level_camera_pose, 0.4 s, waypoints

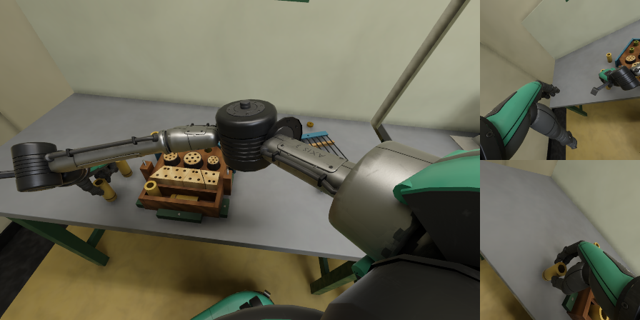R -345 435 289, -2 100 0, -23 0 97, 23, tips 15 29 124, 24 67 125, 6 67 125, -10 43 57, -22 42 52. L -464 107 89, 0 100 0, 32 0 -95, 96, tips 15 12 123, 21 -106 124, 4 -106 125, -13 -107 122, -28 -104 102. Base. Head -28 43. Camera 504, 3 74 67, 100 -5 0
R414609322498600500477500597023t500500500i500500500m500500500r500500500l500500500 L384527272500600500532500405096t500500500i500500500m500500500r500500500l500500500 B500500500 E500500

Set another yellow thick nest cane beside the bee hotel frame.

R414610322497600500477499597009t500507498i498495499m500498500r500500499 B500501500
